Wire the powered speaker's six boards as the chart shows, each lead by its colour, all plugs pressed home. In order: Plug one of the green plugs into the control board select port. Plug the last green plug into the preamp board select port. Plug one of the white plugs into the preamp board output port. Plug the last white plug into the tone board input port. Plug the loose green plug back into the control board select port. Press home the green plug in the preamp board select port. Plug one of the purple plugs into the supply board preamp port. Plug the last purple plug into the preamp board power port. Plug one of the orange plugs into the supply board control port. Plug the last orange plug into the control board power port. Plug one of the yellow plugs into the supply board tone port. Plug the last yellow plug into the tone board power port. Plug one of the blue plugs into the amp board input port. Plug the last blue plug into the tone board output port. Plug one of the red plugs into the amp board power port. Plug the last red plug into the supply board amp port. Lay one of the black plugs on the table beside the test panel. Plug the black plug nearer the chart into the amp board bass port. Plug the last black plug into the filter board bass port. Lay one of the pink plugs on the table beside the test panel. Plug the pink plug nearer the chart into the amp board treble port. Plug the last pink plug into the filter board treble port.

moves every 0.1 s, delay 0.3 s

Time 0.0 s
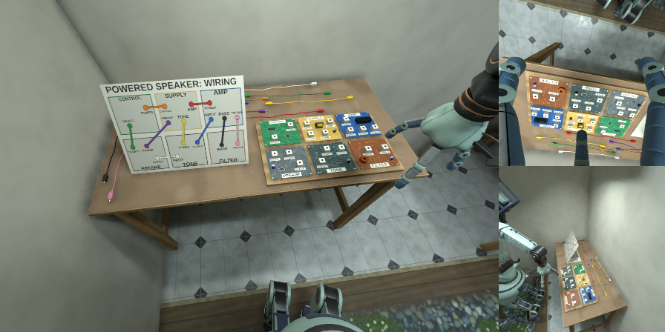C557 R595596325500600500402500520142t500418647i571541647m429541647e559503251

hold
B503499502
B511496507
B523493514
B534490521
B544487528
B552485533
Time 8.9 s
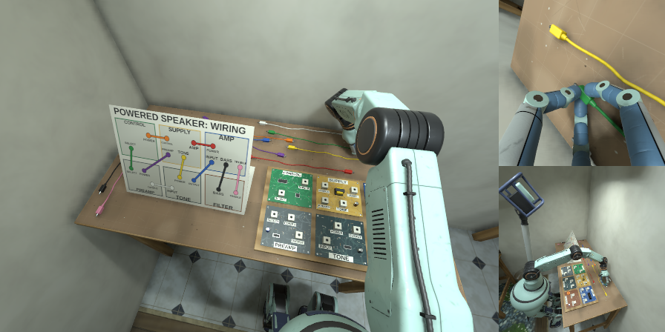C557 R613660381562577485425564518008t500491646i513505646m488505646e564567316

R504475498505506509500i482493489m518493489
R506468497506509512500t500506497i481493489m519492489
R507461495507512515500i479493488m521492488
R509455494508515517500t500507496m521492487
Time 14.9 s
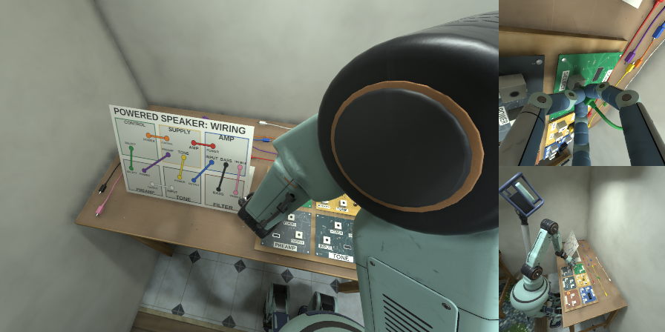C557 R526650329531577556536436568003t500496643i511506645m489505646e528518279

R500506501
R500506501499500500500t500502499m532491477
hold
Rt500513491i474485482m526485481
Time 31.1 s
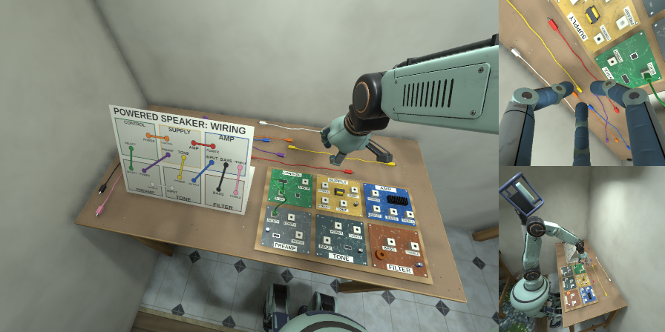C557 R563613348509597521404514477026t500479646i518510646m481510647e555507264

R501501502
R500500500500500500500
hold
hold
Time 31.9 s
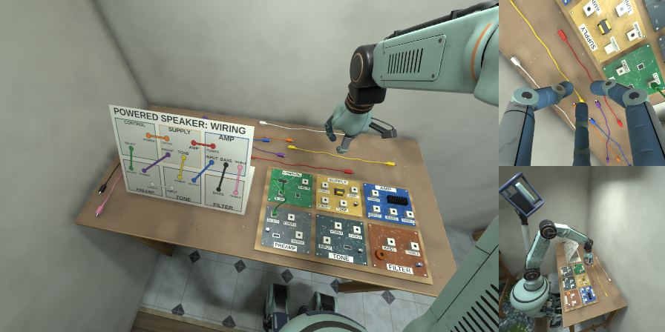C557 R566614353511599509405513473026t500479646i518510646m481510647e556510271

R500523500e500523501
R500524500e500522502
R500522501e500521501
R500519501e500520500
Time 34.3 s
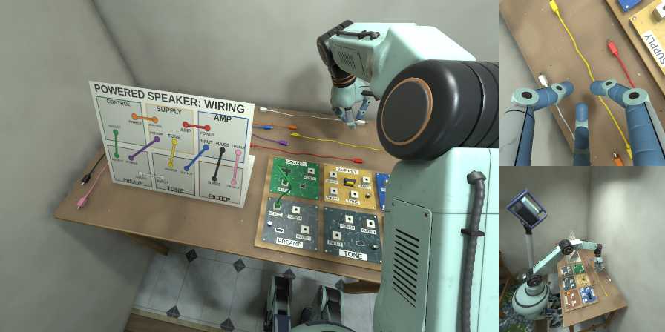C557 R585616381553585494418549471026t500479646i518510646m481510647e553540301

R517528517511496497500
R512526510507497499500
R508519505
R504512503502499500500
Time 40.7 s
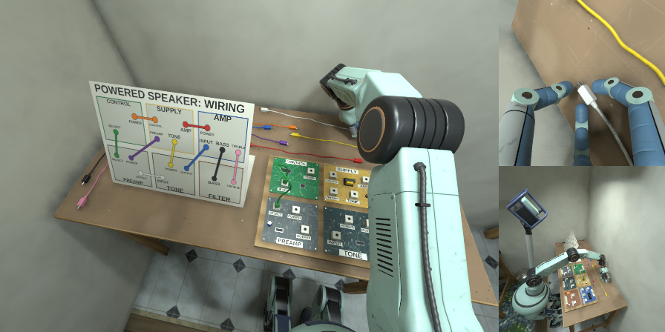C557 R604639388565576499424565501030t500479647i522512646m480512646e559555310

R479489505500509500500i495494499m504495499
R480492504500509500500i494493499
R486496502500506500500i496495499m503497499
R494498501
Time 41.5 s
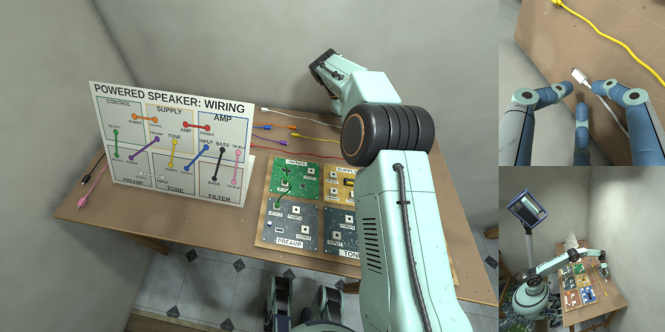C557 R595632390564577490424564512027t500478647i519511647m481511647e554561312

R520507496500501500500
R523511495500502500500
R516513496
R508512498
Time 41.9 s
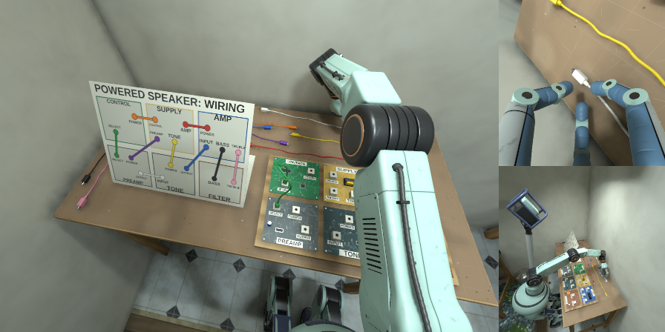C557 R597633389564577490424564512027t500478647i518511646m481511647e556562312

R504509499
R502506500
R501503500
hold
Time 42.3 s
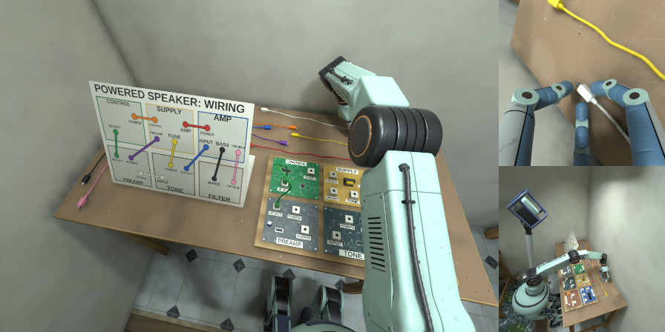C557 R604638388563577489425564514027t500478647i518511646m482511647e559563313

Ri500501501m499502500
Rt500502500m501501500
Rt500506500i497499501m504499501
R500503500i496499501m504499501
Rt500506500i496499500m504498500
Rt500506500i495499500m505498500
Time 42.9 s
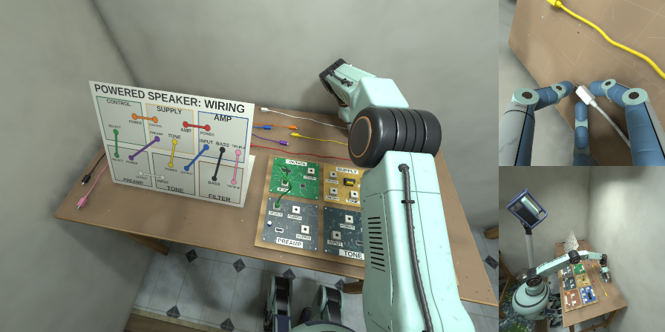C557 R604639388563577489425564514024t500480647i518509646m482509646e559564313

Rt500505500i495499500m505498500
Rt500506500i500501500m500501500
Rt500506500
Rt500502498i495499498m505499498
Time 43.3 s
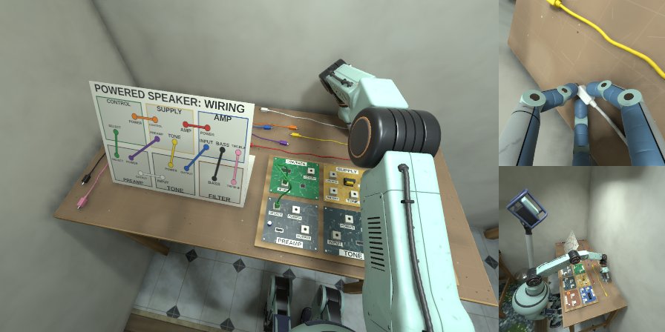C557 R604639388563577489425564514012t500487647i514506647m487506647e559564313

Rt500504497i490496496m511495496
hold
Rt500505497i490496496m510496495
R500502500m510497495
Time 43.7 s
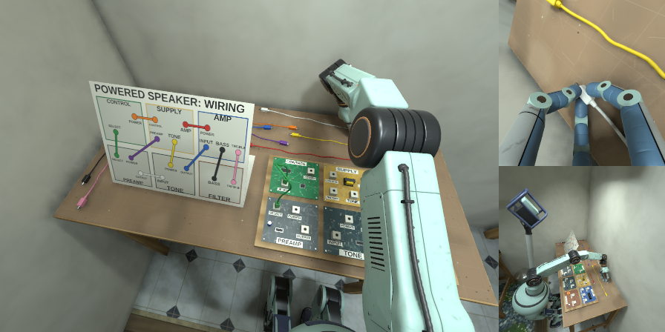C557 R604640388563576489425564514009t500490646i513506646m488506647e559564313

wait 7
R500499500t500506497i487497494m513496494
R499494500500500501500t500511494i482493489m518493489
R497485500502499504500t500511494i479492487m521492487
R495476500504498508500t500508496i478492487m522491487
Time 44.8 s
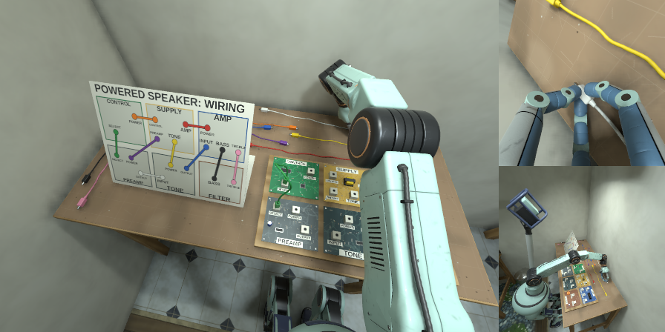C557 R604639388563576489425564514007t500492645i513505647m488505647e559564313

R491465500506497512500i478492487m522492487
R488457500508496516500
R486450499510494521500m522492486
R485444498512493524500t500506497i478493487
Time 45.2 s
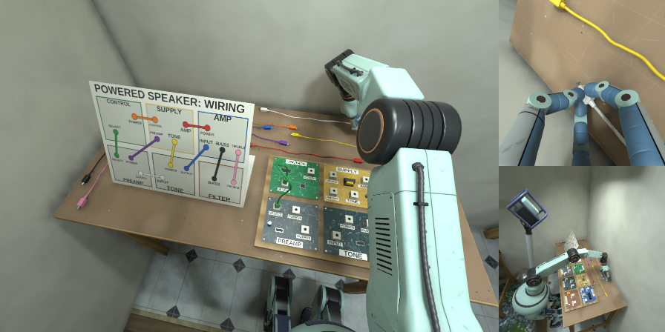C557 R601630388555583495418555515004t500495644i512505646m489504646e560553308

R484442497514492525500
R483442497514492525500
R484444498514492523500i477493487m523493486
R484445499514492522500
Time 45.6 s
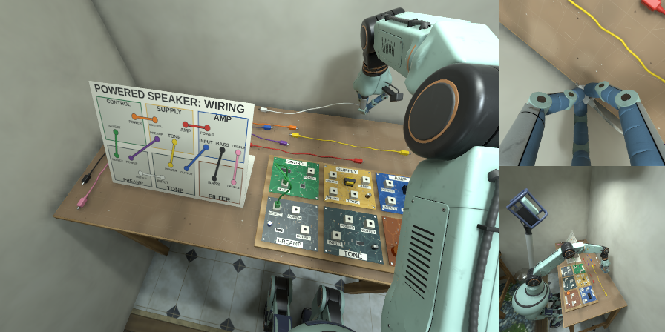C557 R594607388524596515403523512003t500496644i512505646m489504646e564532294

R483445499513493521500
R482444499512493520500t500505498i477494487m523494487
R481443499511493518500
R480444498510493516500t500504498
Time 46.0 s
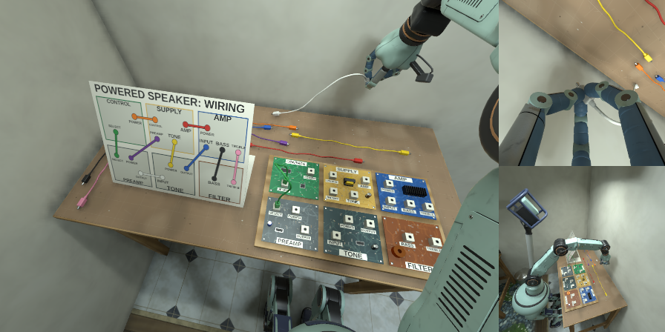C557 R585583388491593536401489502003t500496644i512505646m489505646e567521282

R479449495509493514500i477494486m523494486
R477453491507493512500
R474457486505494510500t500503498
R471461481504494509500i476495486
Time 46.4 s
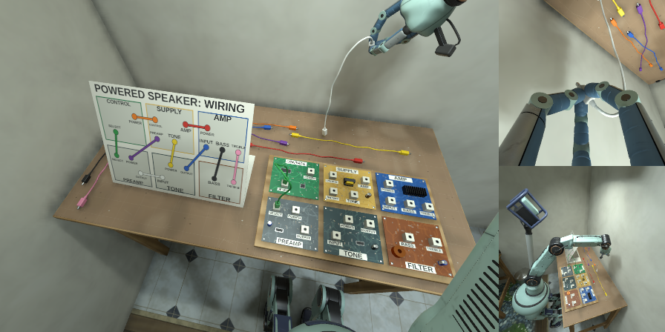C557 R576558387466581547406467489003t500496644i512505646m489505647e568516276

R467465475503494508500
R463468469503494508500t500502499m524494486
R461472465503494508500
R460474462502494507500m524494485
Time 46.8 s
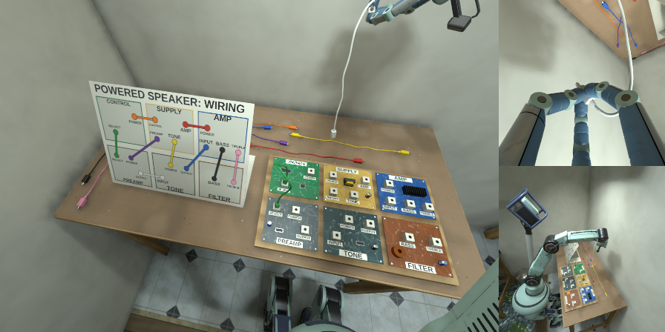C557 R562540379452573549413456479003t500496644i512505646m489505647e564511267

R460476462502494507500
R460476462502494507500t500501499
R461475462502495507500t500501500i475495485
R462474461503495507500m524495485
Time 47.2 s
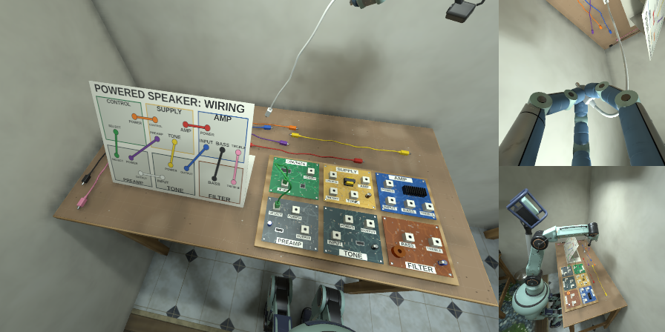C557 R544528363440564548420448470003t500496644i512505646m489505646e558503251

R461475462503494507500t500501500
R460476463502494508500
R462485467502495507500m525495485
R462495469502496507500
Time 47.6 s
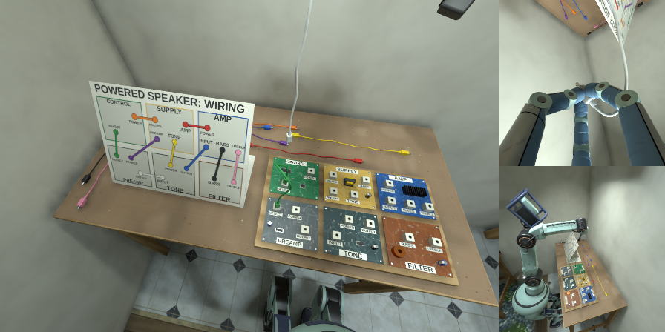C557 R527517346430555546428442461004t500495644i512505646m489505646e553499234

R462507473502497507500
R464518477501497506500
R465529482501497506500
R466537485500498506500
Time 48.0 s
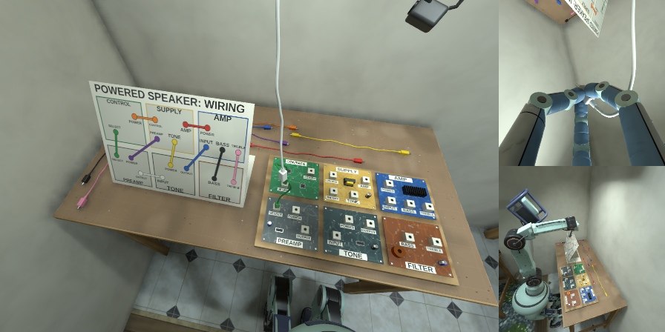C557 R510514332423546543437436455004t500495644i512505646m489505646e554499219

R466542486500498505500
R466545487500498505500
R466545486500498505500
R466545486500499505500
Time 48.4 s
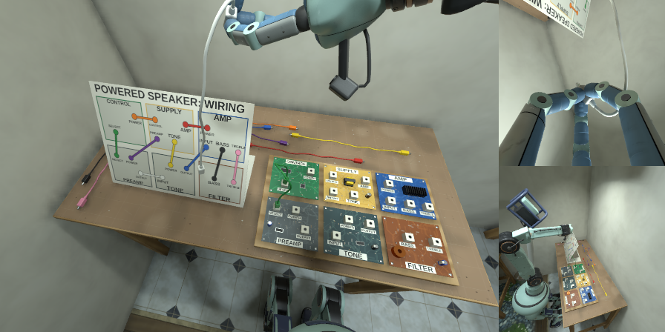C557 R494528325417539541444432453004t500495644i512505646m489505646e559500213

R466545487499499504500
R467545489499498504500
R474543489498498503500
R483542488497498501500
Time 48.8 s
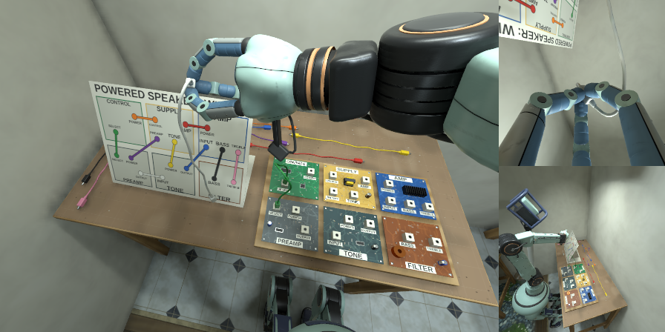C557 R479548318414532539451427452004t500495644i512505646m489505646e564500217

R497537488496497499500
R509533489495497497500
R523529490493497495500
R534526490492496494500
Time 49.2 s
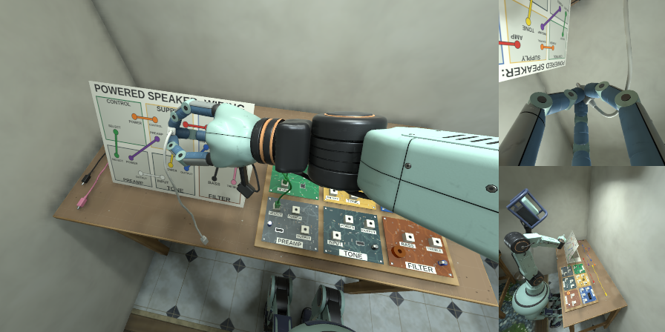C557 R472565313412532535454424453004t500495644i512505646m489505646e562499226

R542523490491496492500
R546522490490496491500
R548524490490495490500
R547525491489495490500
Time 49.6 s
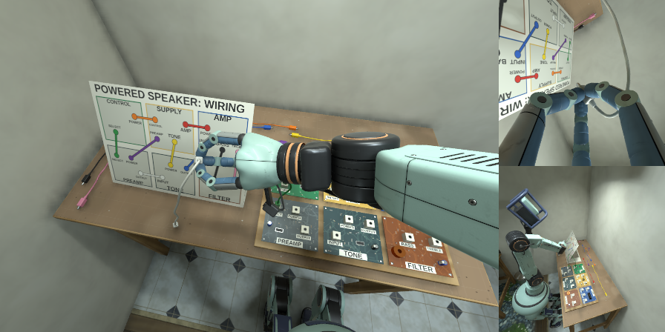C557 R485577308413542527450424459004t500495644i512505646m489505646e559499224

R546524492488495489500
R546523492488494489500
R547524491488494488500
R545525491488495488500
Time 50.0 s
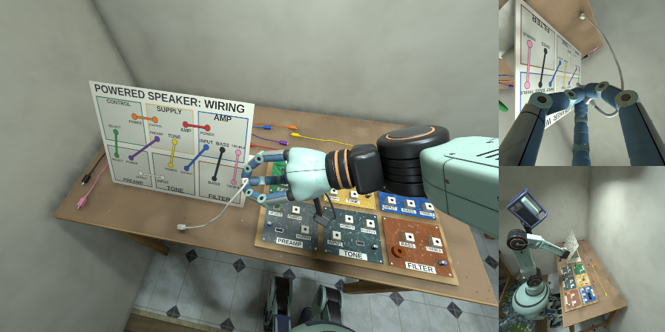C557 R506588303419557513442425467003t500495644i512505646m489505646e554499226

R544526491488495488500
R540527492489495489500
R533530493490495491500
R526531495492496492500
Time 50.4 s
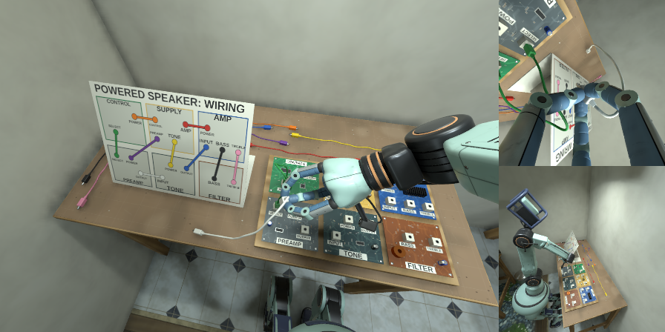C557 R526599299429570496433430475003t500495644i512505646m489505646e553500236

R518532497495497494500
R511531498
R505527500499500498500
R501522500
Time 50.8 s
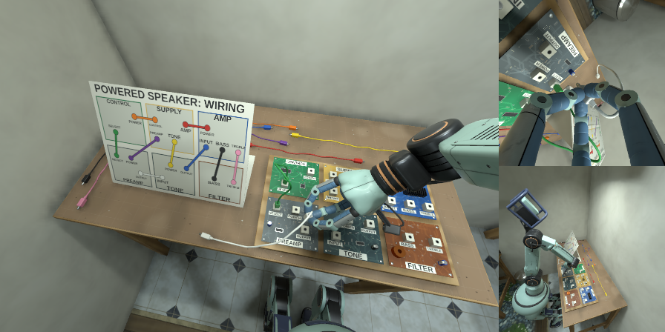C557 R538612296437576483427435479003t500495644i512505646m489505646e557502249

R500516500
R501510500
R501505500
hold
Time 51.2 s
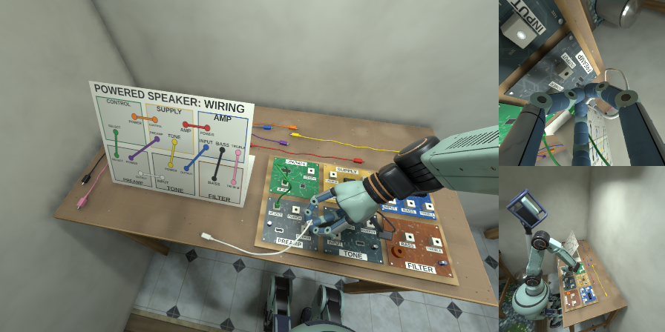C557 R539622296438576483426436480003t500495644i512505646m489505646e560505257

hold
R501504501500499500500
R502507502500499501500
R502508502
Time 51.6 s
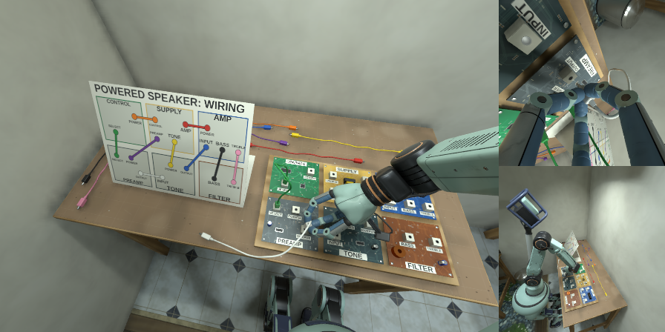C557 R539623296438577483426436480003t500495644i512505646m489505646e560506258

R501507501
R500506500
R500505500
R500505500
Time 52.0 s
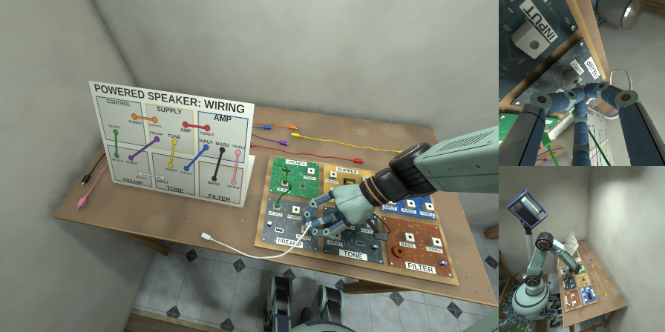C557 R540627296438576482427435479003t500495644i512505646m489505646e562507261

R500504501
hold
R499502500
hold
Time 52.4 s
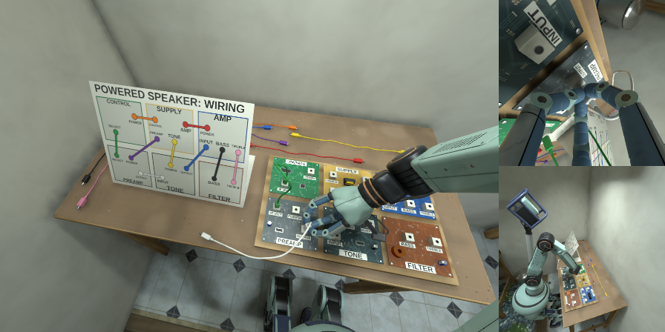C557 R540628297437576482427435479003t500496644i512505646m489505646e562508263

hold
R500502500t500502499i470492479m530492479
R500503500t500506497i466489474m533489474
R500504500i468490477m533490476
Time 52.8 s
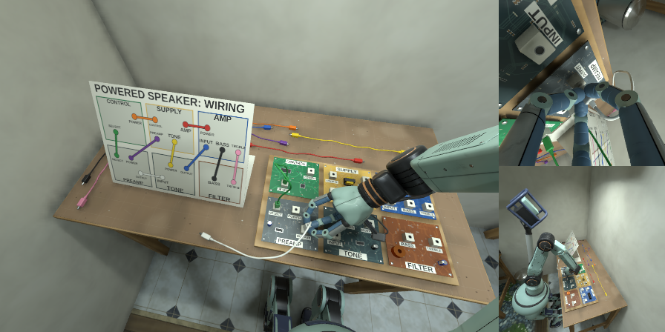C557 R540628297437576482427435479003t500496644i512505646m489505646e562508263

R500506500i468491477
R499507500t500504498m532491477
R499508500
R498509499t500513491i473485481m527485480
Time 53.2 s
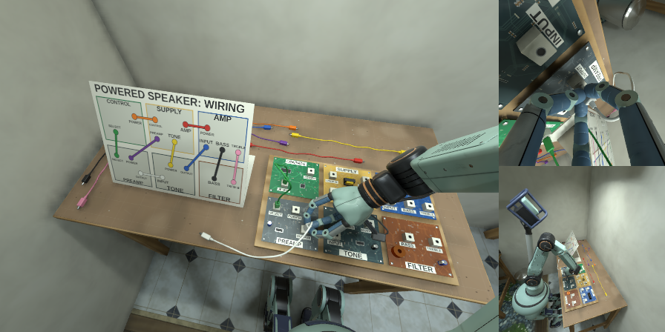C557 R540629297437576482427435479002t500497643i512505646m489505646e562508264

R498509500
hold
Rt500508494
hold
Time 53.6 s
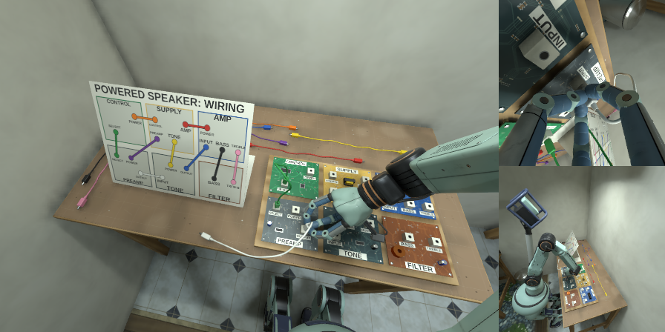C557 R540630297437576482427435479000t500502640i511504645m490501645e563509265

hold
R498505499
R498506499
R498505500t500507495i476489483m525492483
R498505500t500503498i480492487m521494487
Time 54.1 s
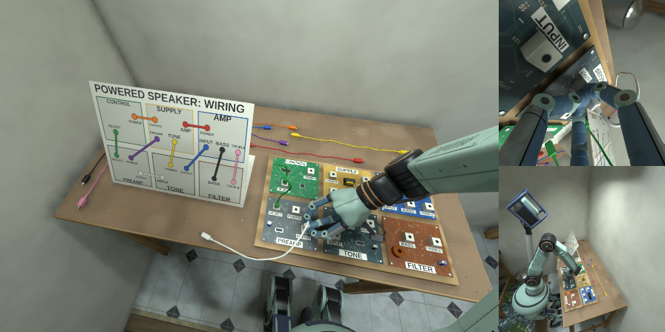C557 R540631297437576482427435479000t500502640i511503645m490500645e563510266

Rt500499501i485494492m516496492
Rt500496502i490497495m511499495
Rt500492504i495500498m506502498
R499500500500500500500t500493507i498501502m500506502
Ri498502502
Rt500495505i501504501
